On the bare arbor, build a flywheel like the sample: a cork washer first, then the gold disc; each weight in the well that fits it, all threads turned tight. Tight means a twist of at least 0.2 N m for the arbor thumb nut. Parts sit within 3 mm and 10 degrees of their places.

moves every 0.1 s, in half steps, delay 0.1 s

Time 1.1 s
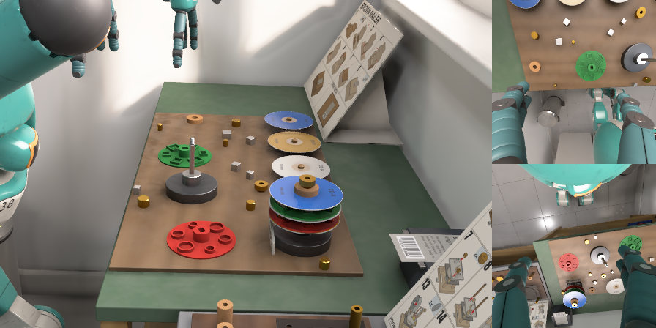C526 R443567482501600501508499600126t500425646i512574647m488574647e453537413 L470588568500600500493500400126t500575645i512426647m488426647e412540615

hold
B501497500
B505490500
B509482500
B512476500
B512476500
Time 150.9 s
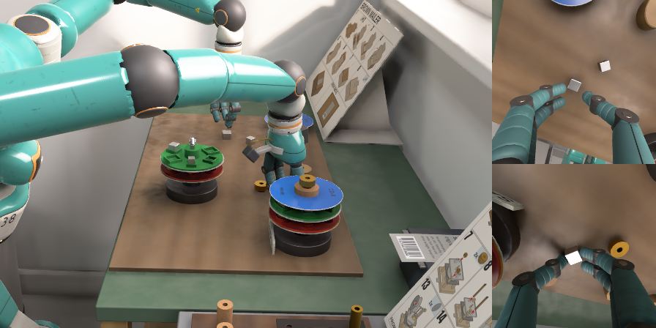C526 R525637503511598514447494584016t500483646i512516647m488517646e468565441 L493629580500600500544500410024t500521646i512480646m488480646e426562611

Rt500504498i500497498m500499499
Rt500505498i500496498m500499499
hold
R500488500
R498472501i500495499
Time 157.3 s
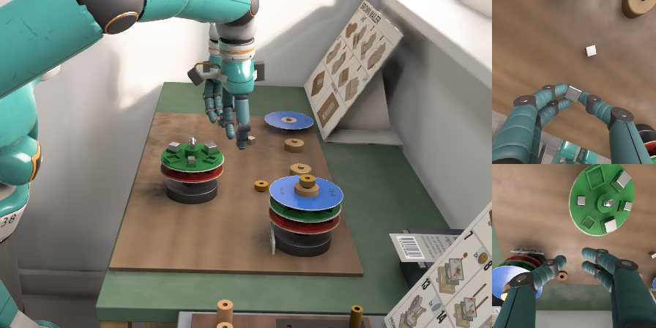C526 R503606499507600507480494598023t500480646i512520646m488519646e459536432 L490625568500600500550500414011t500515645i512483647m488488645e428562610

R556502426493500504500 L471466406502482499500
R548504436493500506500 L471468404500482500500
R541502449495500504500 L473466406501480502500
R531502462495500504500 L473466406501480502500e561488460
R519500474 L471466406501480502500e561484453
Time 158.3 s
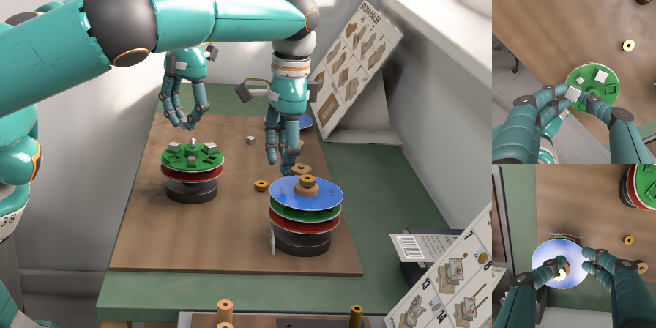C526 R519607477501600500479500598023t500480646i512520646m488519646e464543426 L474608518498600503577503436011t500515645i512483647m488489645e457555588

L482530445501488502500
L491536467
L496532487498498501500
L499520498
hold
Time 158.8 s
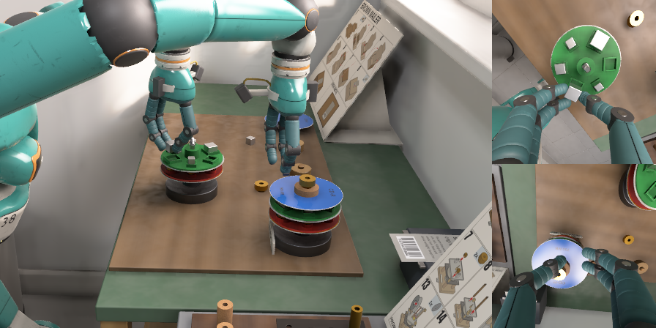C526 R519606477501600500479500598023t500480646i512520646m488519646e464543426 L470615504497600503582504443011t500515645i512483647m488489645e466557577

hold
hold
L502502499501498496500
L501506498504496491500
L501506498
L500504500501500498500
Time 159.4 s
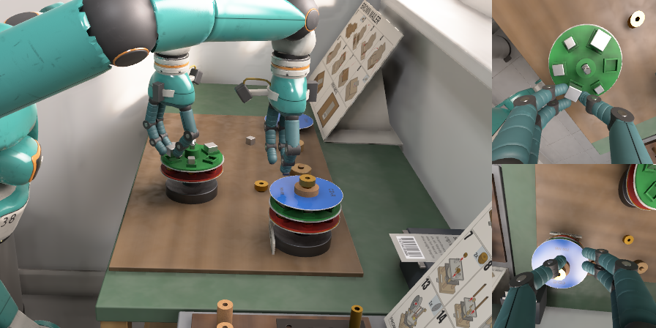C526 R519606477501600500479500598023t500480646i512520646m488519646e464543426 L471616504501600504583501445011t500515645i512483647m488489645e466557576

L500506500
L500506500
L500506500
L500504500
hold
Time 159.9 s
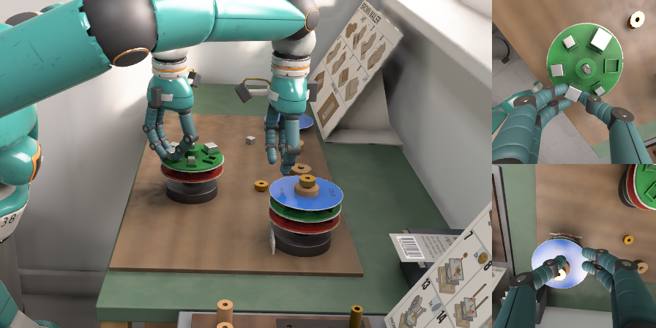C526 R519606477501600500479500598023t500480646i512520646m488519646e464543426 L471617504502600505583501445011t500515645i512483647m488489645e467557576

L500502500
hold
L500500500
R501498498 Lt500498499i500505498
R506494486 Lt500499500i500502500
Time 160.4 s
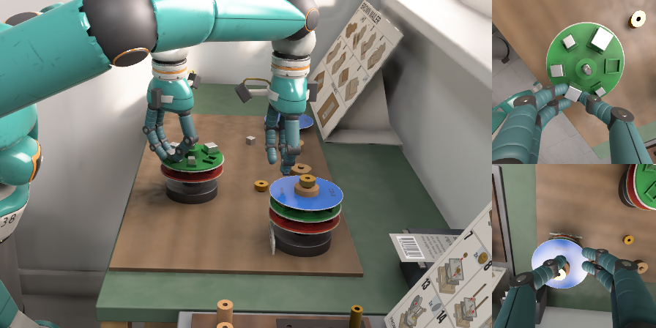C526 R519606476501600500479500598023t500480646i512520646m488519646e464543426 L471618504501600504583501445011t500515645i512483647m488489645e467558576

R512488469 L500500500t500501500i500499500m500499500
R518486453 Lt500502500i500498500m500497500
R522484446 Lt500503500i500496500m500496500
R520488455500498500500 Lt500503500m500496500
R514492469 L500496500t500503500i500498500m500496500
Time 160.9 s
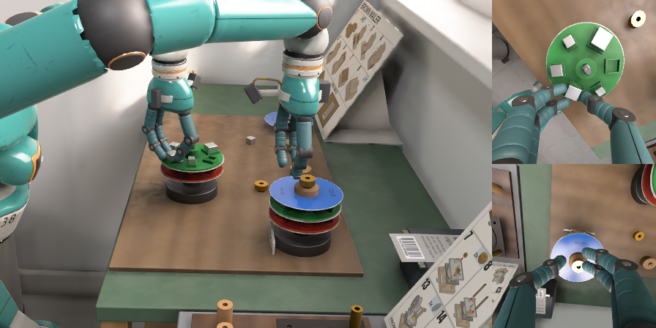C526 R523603466501600500479500598023t500480646i512520646m488519646e464543421 L471618504502600504583501445017t500517645i512480647m488486645e467558576

R506496486 L501482502i500501500m500496501
L504468505
L510458520499504498500t500501500
L519454538500510500500m500498501
L534466559500514500500e462492548
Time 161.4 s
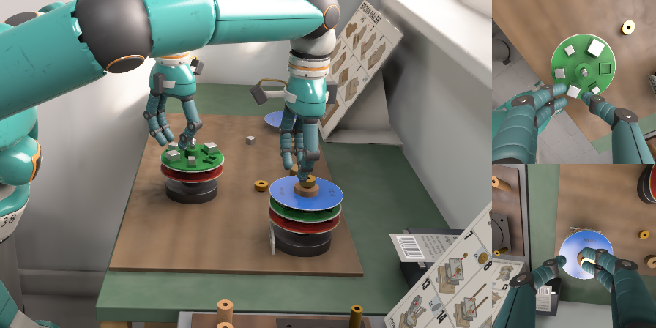C526 R524602463501600500478500598023t500480646i512520646m488519646e464543419 L472611507502600504582500443022t500520645i512481647m488482646e465555578

L542486573498516501500m500499500e454504559
L547508584498520501500e451516562
L549526590499520502500e452522557
L551534590499520502500
L550536588500522500500
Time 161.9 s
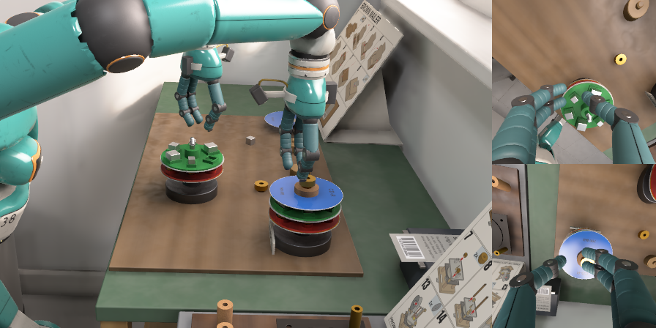C526 R524602464501600500478500598023t500480646i512520646m488519646e464543419 L484611528501600502572501430022t500520645i512481647m488481646e453557593

L550536588500522500500
L551534590498522501500
L551534590498522501500
L548534588500520500500
L548534586500520500500
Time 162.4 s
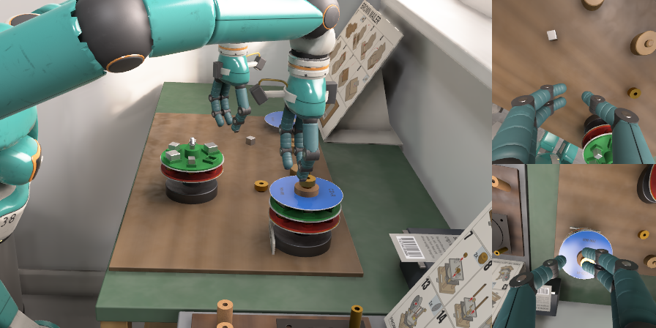C526 R524602464501600500478500598023t500480646i512520646m488519646e464543419 L498620552501600500556500417022t500520645i512481647m488481646e443562602

L547534582500520500500
L541530571500518500500e495502504
L534522559500514500500e500500500
L524512539499510498500
L513510523499506498500
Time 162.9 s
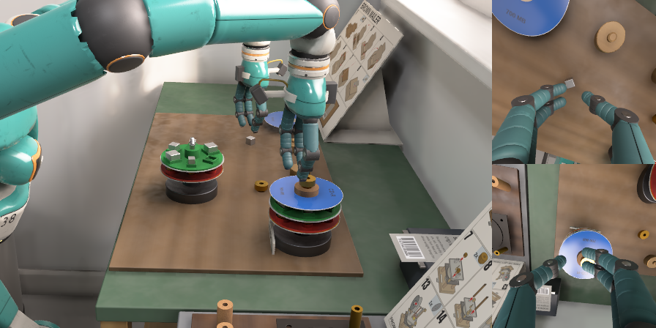C526 R524602464501600500479500598023t500480646i512520646m488519646e464543419 L509628572500600500542500409022t500520645i512481647m488481646e441565604

L505506511
L501502504
hold
hold
L502508499501502502500
L502520499
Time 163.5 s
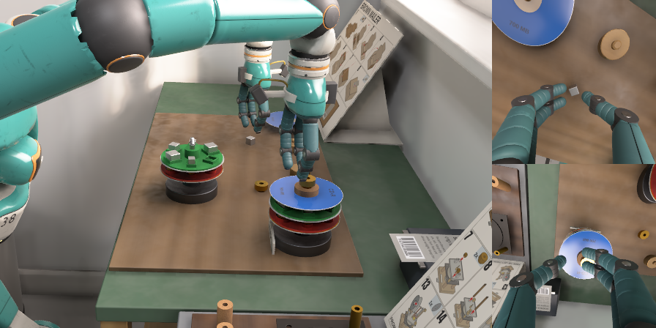C526 R524602464501600500478500598023t500480646i512520646m488519646e464543419 L509629574500600500541500409022t500520645i512481647m488481646e441565604

L499530498
L499534498
L500530500
L500520500
hold
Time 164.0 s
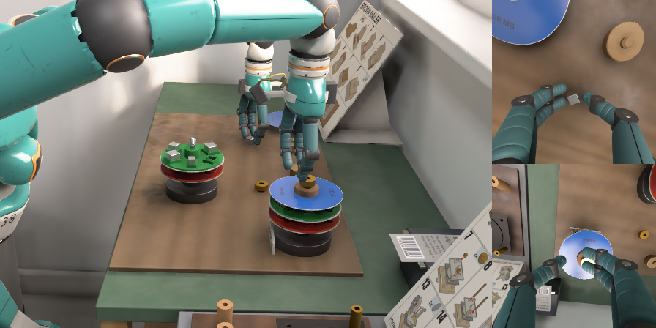C526 R524602464501600500478500598023t500480646i512520646m488519646e464543419 L510636574500600500541500409022t500520645i512481647m488481646e442567604

L500502500
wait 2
Lt500495500i500506500m500505500
hold
Lt500495500i500506500
Lt500495500i500505499m500505500
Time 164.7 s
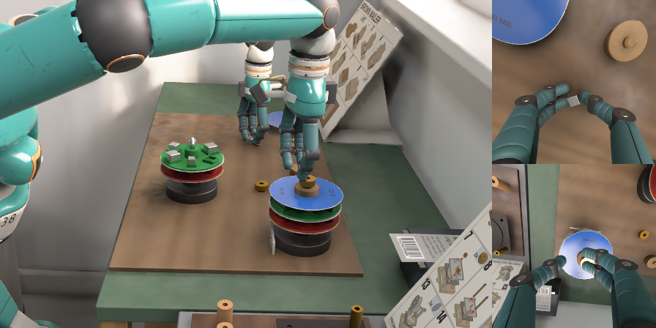C526 R524602464501600500478500598023t500480646i512520646m488519646e464543419 L510637574500600500541500409013t500516645i512486647m488485647e442568604

Lt500498499i500503499m500502499
Lt500495498i500504498m500504499
L500492500
L500478500i500503499m500504499
L498464494500502500500m500505498
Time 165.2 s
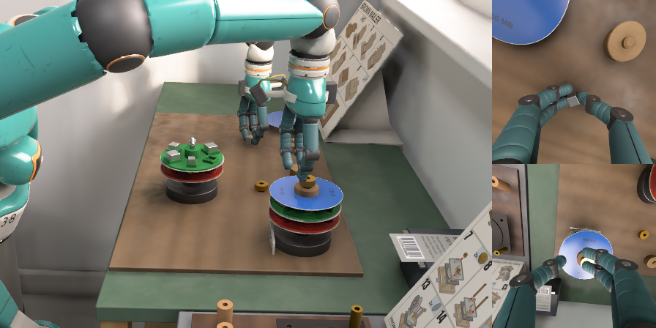C526 R524602464501600500478500598023t500480646i512520646m488519646e464543419 L510635574500600500541500409008t500513645i512491645m488485647e442567604

L496456487500508500500
L490456465501520502500
L482462438501534502500
L476468417502546501500
L471468406502554501500
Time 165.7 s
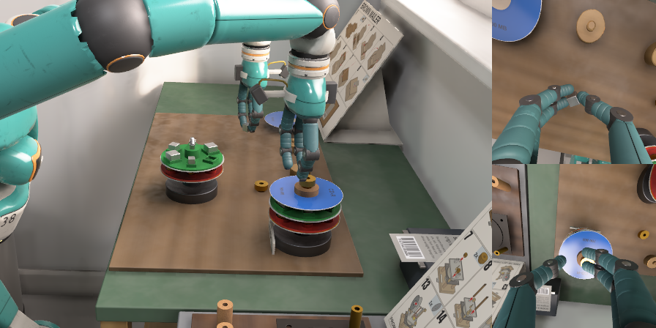C526 R524602464501600500478500598023t500480646i512520646m488519646e464543419 L506625562499600501518501402007t500513645i512492645m488486646e444565602

L470468403501556502500e532488474
L470466403501556502500
L472466402502556501500
L471470400502556501500
L471470400500558500500
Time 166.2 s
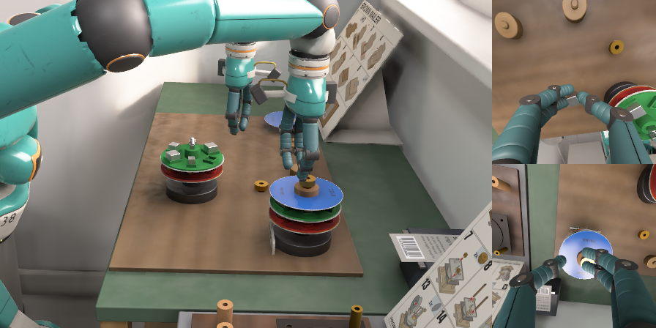C526 R524602464501600500478500598023t500480646i512520646m488519646e464543419 L499617538499600503471503404007t500513645i512492645m488486646e452563596

L470470403500558500500e543484448
L471476404500554500500
L472488408502552501500
L478498423500544500500
L483510442500532500500
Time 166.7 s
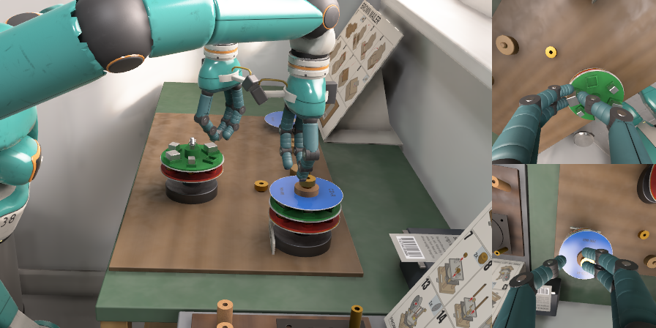C526 R524602463501600500479500598023t500480646i512520646m488519646e464543419 L491611510502600504426504433007t500513645i512492645m488486646e466560578

L490518463500520500500
L495522483500510500500
L499518496
L500508500498500501500
hold
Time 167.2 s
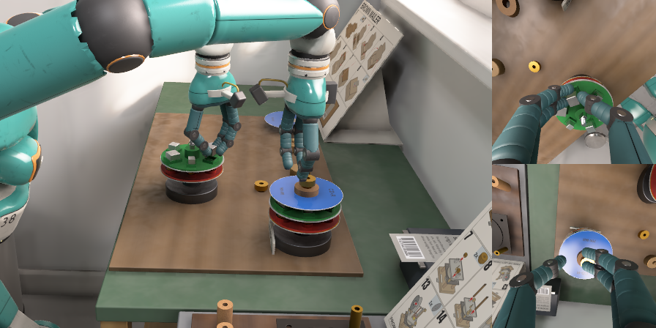C526 R524602464501600500478500598023t500480646i512520646m488519646e464543419 L489615505502600504419504441007t500513645i512492645m488486646e469563575

hold
hold
L501504502
L500506500499498498500
L500506500
L500506500
